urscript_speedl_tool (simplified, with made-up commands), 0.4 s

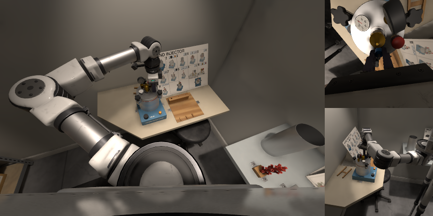R -47 435 441, -1 100 1, -9 -1 100, 19. Base. Head -1 55. Camera 625, 0 82 57, 100 0 0

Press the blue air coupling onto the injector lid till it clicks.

speedl(in_tool([0.000, 0.000, 0.000, 0.00, 0.00, 0.00]), a=5)
rq_move(172)
set_base([0.000, 0.000, 0.000])
set_head([0.00, 0.00])
